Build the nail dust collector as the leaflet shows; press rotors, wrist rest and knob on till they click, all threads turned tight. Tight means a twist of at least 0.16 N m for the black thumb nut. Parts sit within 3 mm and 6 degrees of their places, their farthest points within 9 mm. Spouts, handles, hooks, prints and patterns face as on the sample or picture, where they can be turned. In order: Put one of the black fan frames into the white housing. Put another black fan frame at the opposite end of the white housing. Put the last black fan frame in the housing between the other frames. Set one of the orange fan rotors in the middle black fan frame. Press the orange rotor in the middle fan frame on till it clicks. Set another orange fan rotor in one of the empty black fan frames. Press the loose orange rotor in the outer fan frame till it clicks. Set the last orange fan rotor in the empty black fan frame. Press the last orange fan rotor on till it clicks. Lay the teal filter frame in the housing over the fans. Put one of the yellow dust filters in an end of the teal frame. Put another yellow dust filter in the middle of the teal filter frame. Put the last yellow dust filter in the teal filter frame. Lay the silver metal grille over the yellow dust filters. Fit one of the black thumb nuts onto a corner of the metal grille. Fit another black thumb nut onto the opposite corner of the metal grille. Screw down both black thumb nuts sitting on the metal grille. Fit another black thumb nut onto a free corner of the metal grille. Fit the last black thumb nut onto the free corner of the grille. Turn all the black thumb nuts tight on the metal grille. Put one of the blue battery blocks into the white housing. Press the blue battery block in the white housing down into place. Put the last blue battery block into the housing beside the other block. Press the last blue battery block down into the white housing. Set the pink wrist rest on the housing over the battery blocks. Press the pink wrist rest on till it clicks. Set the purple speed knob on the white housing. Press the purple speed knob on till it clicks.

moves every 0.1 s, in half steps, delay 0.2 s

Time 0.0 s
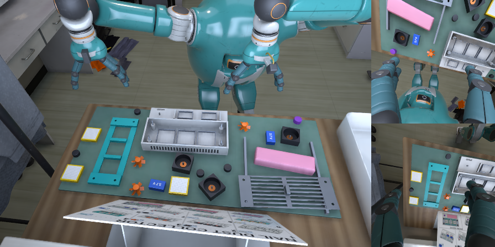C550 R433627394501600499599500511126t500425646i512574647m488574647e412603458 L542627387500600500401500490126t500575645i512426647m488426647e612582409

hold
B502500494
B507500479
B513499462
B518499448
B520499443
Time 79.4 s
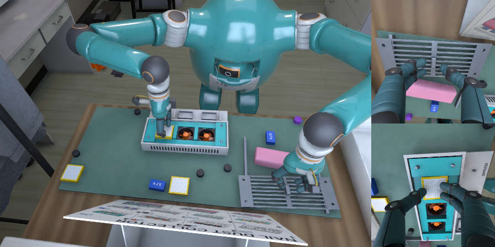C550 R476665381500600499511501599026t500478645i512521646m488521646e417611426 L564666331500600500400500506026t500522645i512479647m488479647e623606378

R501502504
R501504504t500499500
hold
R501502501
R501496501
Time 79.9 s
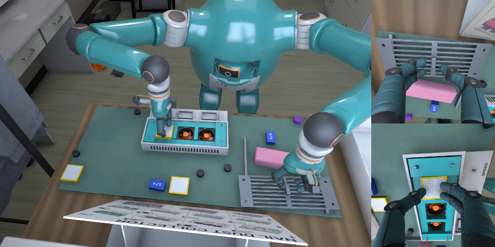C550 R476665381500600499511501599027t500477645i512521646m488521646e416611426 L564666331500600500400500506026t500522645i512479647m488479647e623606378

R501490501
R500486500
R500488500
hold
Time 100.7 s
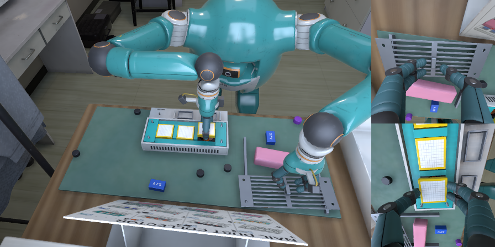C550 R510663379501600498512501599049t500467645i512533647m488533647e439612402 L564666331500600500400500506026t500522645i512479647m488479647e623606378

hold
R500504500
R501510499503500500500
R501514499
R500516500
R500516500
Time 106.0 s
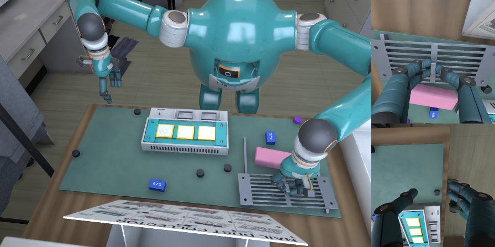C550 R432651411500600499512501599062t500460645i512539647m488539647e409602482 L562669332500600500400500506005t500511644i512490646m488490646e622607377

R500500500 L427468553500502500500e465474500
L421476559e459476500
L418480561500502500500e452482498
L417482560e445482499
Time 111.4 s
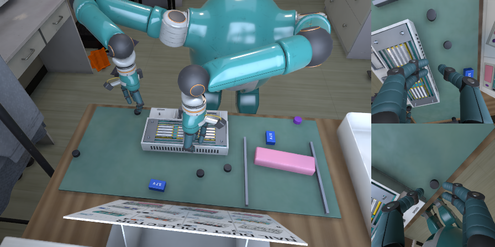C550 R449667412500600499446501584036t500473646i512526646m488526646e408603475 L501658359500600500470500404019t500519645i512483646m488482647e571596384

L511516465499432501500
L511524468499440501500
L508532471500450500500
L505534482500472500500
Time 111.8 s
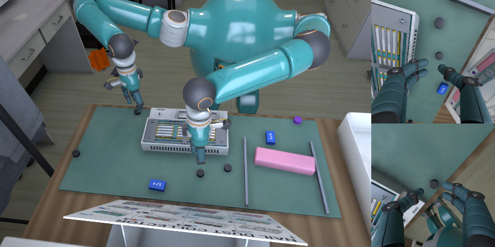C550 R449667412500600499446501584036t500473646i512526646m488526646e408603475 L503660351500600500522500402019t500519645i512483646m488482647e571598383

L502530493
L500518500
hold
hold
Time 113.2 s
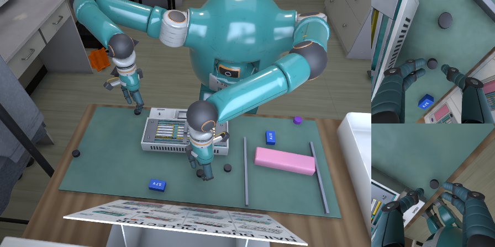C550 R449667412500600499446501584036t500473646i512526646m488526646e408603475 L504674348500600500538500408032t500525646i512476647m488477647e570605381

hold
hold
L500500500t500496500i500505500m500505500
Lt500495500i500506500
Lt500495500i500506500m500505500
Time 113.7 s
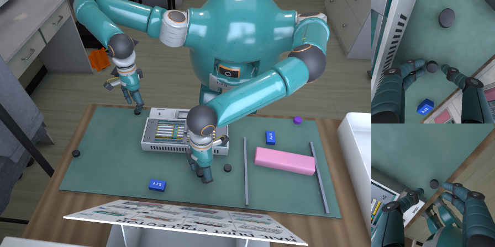C550 R449667412500600499446501584036t500473646i512526646m488526646e408603475 L504676348500600500538500408032t500525646i512476647m488476647e570605381

L500500500501500499500t500495500i500506500m500505500
Lt500495500i500506500m500505500
Lt500495500i500506500m500505500
Lt500499500i500503500m500506500
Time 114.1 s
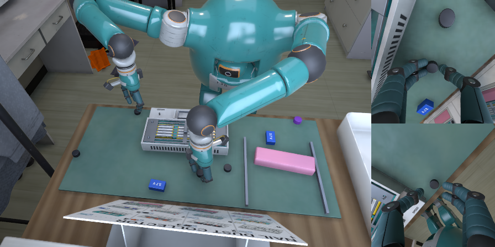C550 R449667412500600499446501584036t500473646i512526646m488526646e408603475 L504676348500600500539500408019t500519646i512483647m488483647e570605381

Lt500496499i500504499m500503499
Lt500489495i500509496m500507496
Lt500482492i500513494m500511495
Lt500481491i500514493m500513494
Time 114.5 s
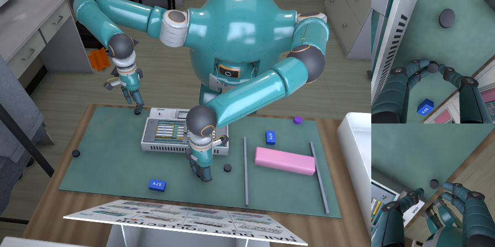C550 R449667412500600499446501584036t500473646i512526646m488526646e408603475 L504676348500600500539500408015t500518646i512485647m488486647e570605381

Li500513494
Lt500483493i500513495m500513495
hold
hold
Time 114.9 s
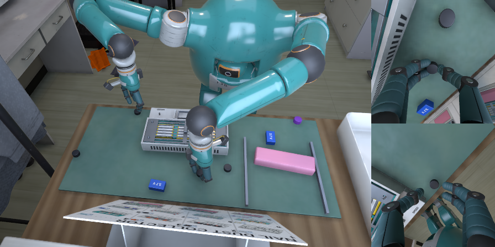C550 R449667412500600499446501584036t500473646i512526646m488526646e408603475 L504676348500600500539500408012t500515645i512487646m488486646e570605381

L501488501500496500500
L507474507500492500500
L516460521499476501500
L525454534500458500500
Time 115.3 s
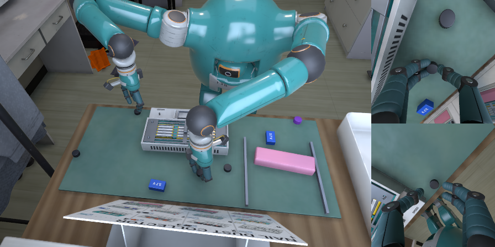C550 R449667412500600499446501584036t500473646i512526646m488526646e408603475 L504674348500600500540500409012t500515645i512487646m488486646e571603381

L536454545501446501500
L543456556501440501500e553430514
L546460559500436500500
L546466559501438499500
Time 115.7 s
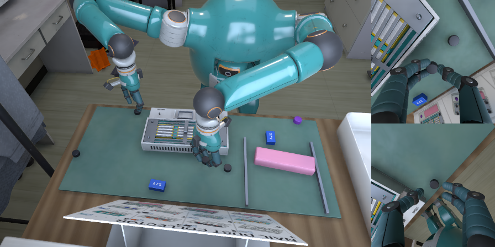C550 R449667412500600499446501584036t500473646i512526646m488526646e408604475 L511665356499600500568500426012t500515645i512487646m488486646e582590383

L541478554503448500500
L535494544503460500500
L520510525501478499500
L507518510
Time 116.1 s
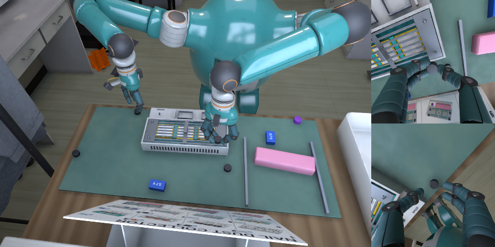C550 R449667412500600499446501584036t500473646i512526646m488526646e408604475 L520659369499600500592501461012t500515645i512487646m488486646e591579387

L500512503500498500500
L500504500
hold
hold
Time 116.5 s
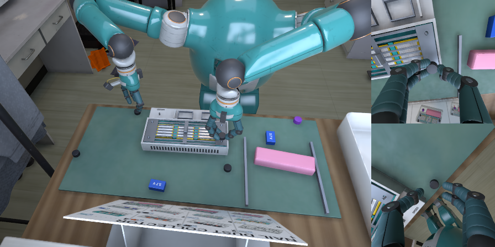C550 R449667412500600499446501584036t500473646i512526646m488526646e408604475 L522661371499600500595501467012t500515645i512487646m488486646e592579387

L499502499500494500500
L499502499500486500500
L500504500500476500500
L500506500501472499500
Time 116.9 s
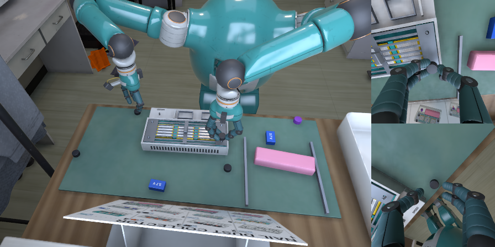C550 R449667412500600499446501584036t500473646i512526646m488526646e408604475 L522662371499600500596500472012t500515645i512487646m488486646e591579387

L500504500501476499500
L500504500500484500500
L500506500500492500500
L500510500
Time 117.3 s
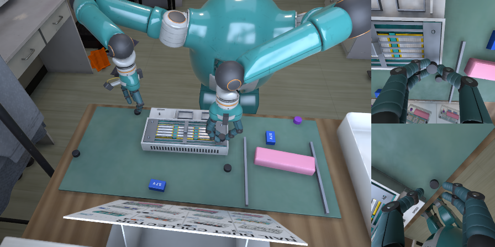C550 R449667412500600499446501584036t500473646i512526646m488526646e408604475 L522663371500600500599500490012t500515645i512487646m488486646e590578388

L500512500
L500512500
hold
hold
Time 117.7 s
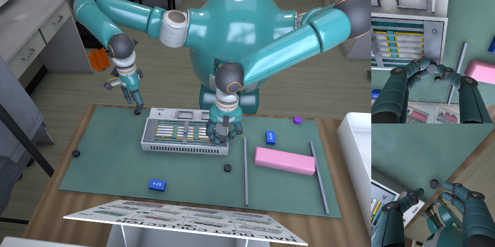C550 R449667412500600499446501584036t500473646i512526646m488526646e408604475 L522665371500600501600500490012t500515645i512487646m488486646e590579387

hold
R500510500t500505500i500496500m500496500
R499520501
R499530501501502499500t500505500i500495500m500495500
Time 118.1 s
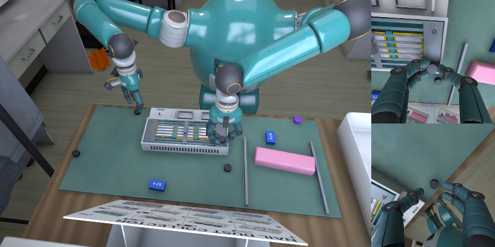C550 R449668412500600499446501584035t500474646i512526646m488526646e408604475 L522665371500600501600500490012t500515645i512487646m488487646e590579387

R500536500t500505500i500496500m500496500
R500530500500500500500t500505500i500496500m500496500
R500520500t500505500i500496500m500496500
R500510500t500505500i500496500m500496500
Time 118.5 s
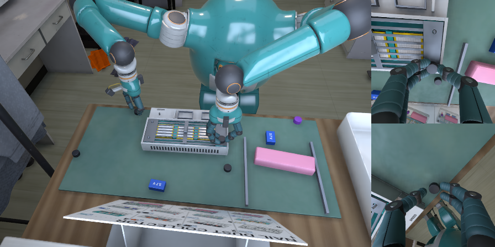C550 R448674412501600499447501585023t500480646i512520646m488520646e408604474 L522665371500600501600500490012t500515645i512487646m488487646e590579387

Rt500505500i500496500m500496500
Rt500501500i500496500m500496500
Rt500504498i500498499m500498499
Rt500511495i500493497m500493497
Rt500518492i500488495m500489495
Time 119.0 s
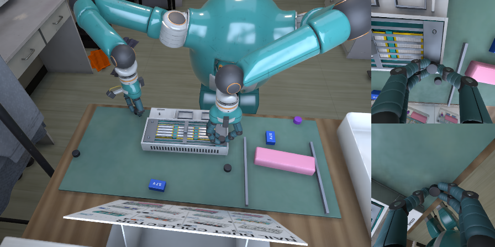C550 R448676412501600499446501584016t500484646i512517647m488517647e408604473 L522665371500600501600500490012t500515645i512487646m488487646e590579387

Rt500518492i500487495m500487495
Ri500487495
hold
R501490499500492500500m500487495
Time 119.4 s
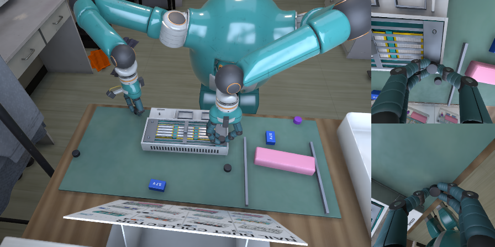C550 R448676412501600499446501584013t500486645i512517646m488516646e408604473 L522665371500600501600500490012t500515645i512487646m488487646e590579387

R503480494500482500500
R505478493500464500500
R506480492500448500500
R506482489500438500500
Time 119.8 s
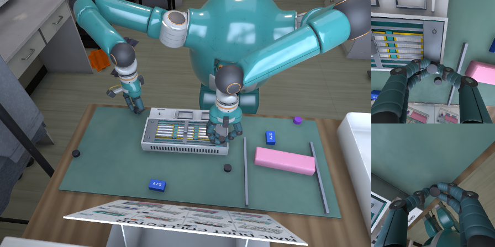C550 R449673412501600499438501579013t500486645i512517646m488516646e408604473 L522665371500600501600500490012t500515645i512487646m488487646e590579387

R508484488500432500500
R510484488500430500500
R510484488500430500500
R511486485500430500500
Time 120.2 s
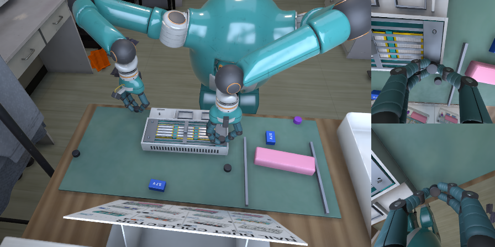C550 R451669409500600499409501541013t500486645i512517646m488516646e407604469 L522665371500600501600500490012t500515645i512487646m488487646e590579387

R511486485500432500500
R512486486500432500500
R512488486500430500500
R511490485500430500500
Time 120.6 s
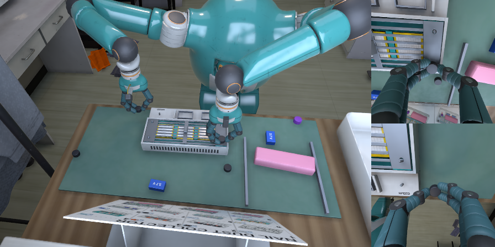C550 R453666406500600499401500489013t500486645i512517646m488516646e407604464 L522665371500600501600500490012t500515645i512487646m488487646e590579387

R511488485500430500500
R511488485500430500500
R511490485500430500500
R513490485500430500500
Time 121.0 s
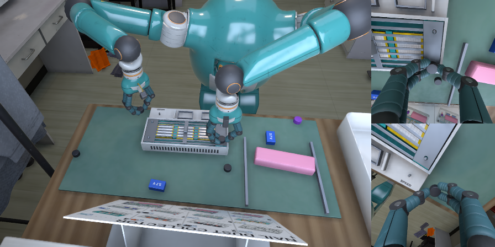C550 R456663403500600499420499440013t500486645i512517646m488516646e407605459 L522665371500600501600500490012t500515645i512487646m488487646e590579387

R513488485500432500500
R512490484500430500500e504496478
R512492484500430500500
R512490484500430500500
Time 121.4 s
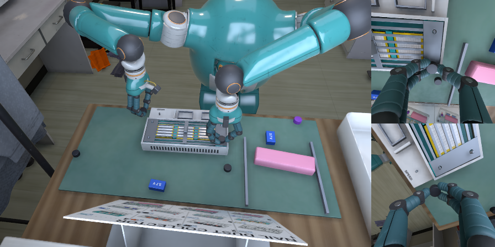C550 R458660400500600499462499408013t500486645i512517646m488516646e408605454 L522665371500600501600500490012t500515645i512487646m488487646e590579387

R511492485500432500500
R512492484500430500500
R513494485500432500500
R515496484500438500500
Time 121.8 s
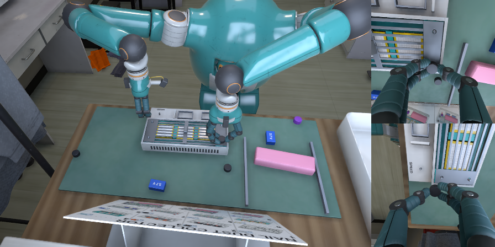C550 R461658396500600498514498401013t500486645i512517646m488516646e409605449 L522665371500600501600500490012t500515645i512487646m488487646e590579387

R512500484500448500500
R508510488500466500500
R505518493500484500500
R501514499
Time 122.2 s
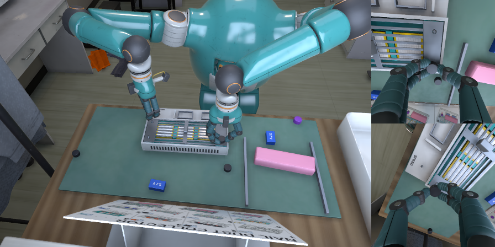C550 R464658393501600499554499416013t500486645i512517646m488516646e410607444 L522665371500600501600500490011t500515645i512487646m488487646e590579387

hold
R500500500
hold
hold
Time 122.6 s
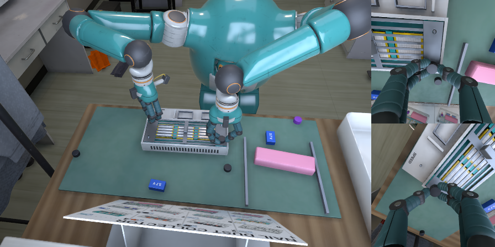C550 R464660392500600499558499418013t500486645i512517646m488516646e410607443 L522665371500600501600500490011t500515645i512487646m488487646e590579387

R500502500500496500500
R501506501500492500500e501494501
R501506501500492500500
R501506501500494500500
R500510500500496500500
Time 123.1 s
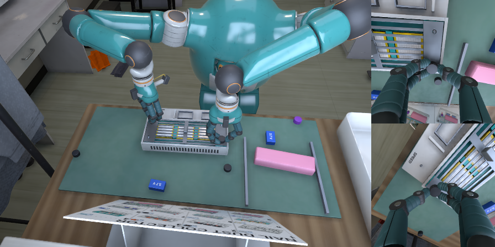C550 R465661392500600499561499421013t500486645i512517646m488516646e410606444 L522665371500600501600500490011t500515645i512487646m488487646e590579387

R500512500
R500512500
R500510500
R500510500
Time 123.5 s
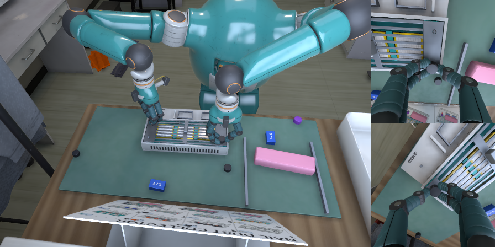C550 R465663392500600499563499422013t500486645i512516646m488516646e410607443 L522665371500600501600500490012t500515645i512487646m488487646e590579387

hold
hold
R503500497 L497498500
R504500496500508500500 L496498498500508500500
R503500494500546500500 L496498498500546500500
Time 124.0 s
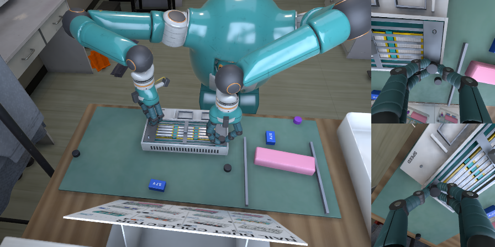C550 R464664392500600499563499422012t500486645i512516646m488516646e410607443 L522665371500600501600500490011t500515645i512487646m488487646e589579387

R502500496500588500500 L497498500499588501500
R502500496500606500500 L497498500499606501500
R502500496499610499500 L497498500500610500500
R500500497497612500500e501494501 L497498500500610500500
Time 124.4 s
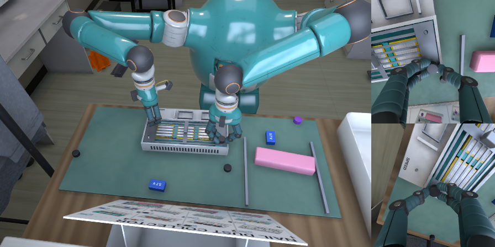C550 R465664392500600499523499403012t500485645i512515645m488515645e410608443 L522665371500600500586500449012t500516645i512487646m488487646e592583385

R499500496499612501500 L497498500500612500500
R499500496500612500500 L499500501500612500500e505524487
R497500497499612499500 L499500501500610500500
R497500497499612501500 L499498501501610499500
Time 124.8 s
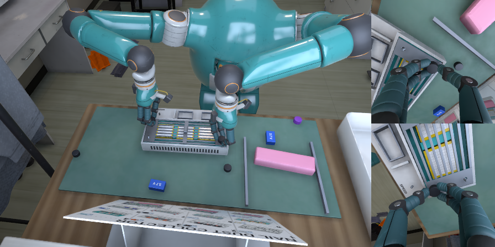C550 R465664392500600499444500417012t500485645i512515645m488515645e410607442 L522665371500600500520500402012t500516645i512487646m488487646e594589381

R496500498499612501500e501494501 L499500501501610499500
R496500498500612500500 L500500503500610500500
R494500500500612500500 L501498501500608500500e507516493
R496500501500612500500 L501500501500610500500t500482492m500511496
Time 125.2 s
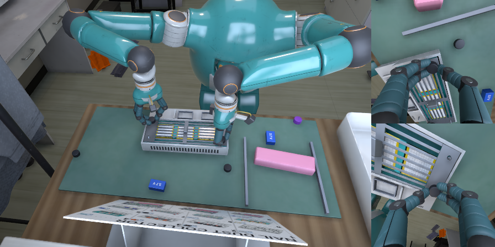C550 R466664392501600499401500486012t500485645i512515645m488515645e410606443 L521665371500600500441500420012t500516645i512487646m488487646e595595379

R496500501500612500500 L501500501500610500500
R494500503501612501500e501494501 L501498501500610500500
R496500504501612501500 L503498500500610500500
R497500506501612501500m500490496 L501500499500610500500e500516494
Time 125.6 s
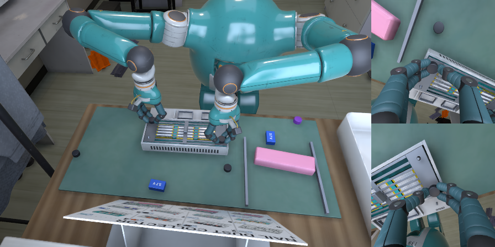C550 R465664391501600499423502564012t500485645i512515645m488515645e410606443 L521665371500600500401500490012t500516645i512487646m488487646e596599377

R497500506500612500500 L501500499500610500500
R498500504500612500500 L501498499500610500500
R498500504501612501500 L501498499500610500500
R500500506503612500500 L501500499500610500500e500510497
